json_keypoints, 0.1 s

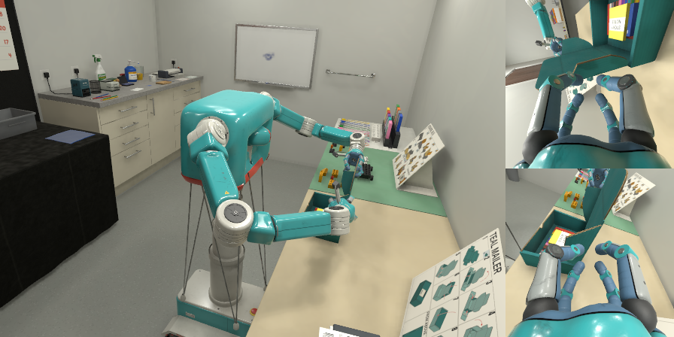R 484 -148 964, 6 95 -31, 90 -19 -39, 26, tips 0 -20 123, 20 0 123, 0 20 123, -20 0 123. L 494 180 962, 1 -95 -32, -61 25 -75, 31, tips 0 22 123, 22 0 123, 0 -22 123, -22 0 123. Base. Camera 474 -1134 1511, -28 87 -41, 94 33 5
{"right": {"points": [476.6, -262.1, 1001.6, 463.3, -143.8, 973.6, 505.1, -152.6, 955.4], "thumb": [0.0, -19.8, 122.8], "index": [20.1, 0.0, 123.0], "middle": [0.0, 20.0, 123.1], "ring": [-20.2, 0.0, 122.9]}, "left": {"points": [493.0, 294.0, 1000.7, 478.0, 186.9, 942.8, 509.3, 174.0, 981.1], "thumb": [0.0, 22.1, 122.8], "index": [21.8, 0.0, 123.0], "middle": [0.0, -22.4, 123.0], "ring": [-21.9, 0.0, 122.9]}, "base": [0.0, 0.0, 0.000]}

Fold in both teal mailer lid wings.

{"right": {"points": [479.7, -262.8, 975.0, 467.5, -141.3, 969.6, 502.3, -148.1, 939.2], "thumb": [0.0, -19.9, 123.1], "index": [20.3, 0.0, 123.0], "middle": [0.0, 20.2, 123.0], "ring": [-20.4, 0.0, 122.8]}, "left": {"points": [497.8, 293.7, 974.1, 476.8, 179.8, 933.9, 511.4, 171.9, 969.9], "thumb": [0.0, 21.5, 122.7], "index": [21.5, 0.0, 122.7], "middle": [0.0, -22.4, 122.8], "ring": [-22.1, 0.0, 122.7]}, "base": [0.1, 0.0, 0.000]}
